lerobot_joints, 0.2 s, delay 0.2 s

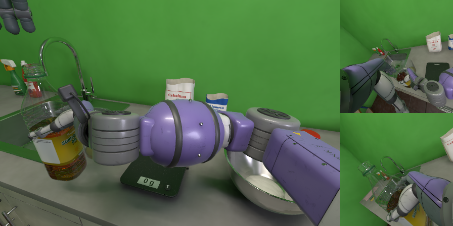R joints 108 34 -77 120 15 -66 152, 585 49 1119, 48 83 -29, 87 -50 0, 68, tips 13 4 126, 21 87 125, 4 87 126, -13 88 122. L joints 162 22 -74 93 97 -108 73, 420 17 1313, 0 0 -100, -100 0 0, 96, tips 15 12 123, 21 -106 124, 4 -106 125, -13 -107 122. Torso joints 397. Camera 179 -41 1307, 79 -40 -46, -45 -89 0
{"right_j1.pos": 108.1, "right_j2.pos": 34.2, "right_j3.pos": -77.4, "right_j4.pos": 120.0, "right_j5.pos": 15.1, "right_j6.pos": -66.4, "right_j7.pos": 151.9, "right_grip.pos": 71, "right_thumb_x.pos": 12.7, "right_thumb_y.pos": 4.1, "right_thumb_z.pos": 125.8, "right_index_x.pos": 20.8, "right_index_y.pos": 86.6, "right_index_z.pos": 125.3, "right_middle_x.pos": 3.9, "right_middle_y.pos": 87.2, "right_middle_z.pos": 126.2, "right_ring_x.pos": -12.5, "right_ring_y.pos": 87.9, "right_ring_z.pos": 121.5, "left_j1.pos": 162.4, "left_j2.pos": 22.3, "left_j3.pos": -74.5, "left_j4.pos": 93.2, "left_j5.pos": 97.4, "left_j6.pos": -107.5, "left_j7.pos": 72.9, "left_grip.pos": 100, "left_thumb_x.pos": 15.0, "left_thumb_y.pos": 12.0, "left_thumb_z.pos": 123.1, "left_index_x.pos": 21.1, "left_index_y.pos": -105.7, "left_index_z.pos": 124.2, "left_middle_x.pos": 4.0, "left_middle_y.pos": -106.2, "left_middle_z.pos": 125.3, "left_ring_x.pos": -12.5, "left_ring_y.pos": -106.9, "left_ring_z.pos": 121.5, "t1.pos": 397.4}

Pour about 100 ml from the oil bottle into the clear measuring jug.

{"done": true}
